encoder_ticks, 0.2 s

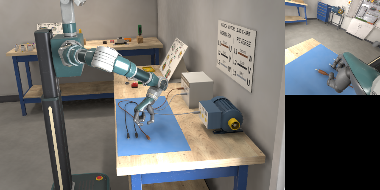R joints 104 59 -132 93 -90 101 24, 416 -440 874, 7 -35 -94, -97 -24 1, 8, tips 18 31 106, 18 63 108, 7 43 74, -10 40 66, -21 39 60. Torso joints 681. Base. Camera 300 -1788 1502, 8 94 -33, 99 -9 -4
3226,2720,546,3103,1023,3201,2318,8,18,31,106,18,63,108,7,43,74,-10,40,66,-21,39,60,681,0,0,2048

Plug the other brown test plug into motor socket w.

3220,2719,545,3092,1020,3195,2310,8,18,31,106,18,63,108,7,44,74,-10,40,66,-21,39,60,681,0,0,2048
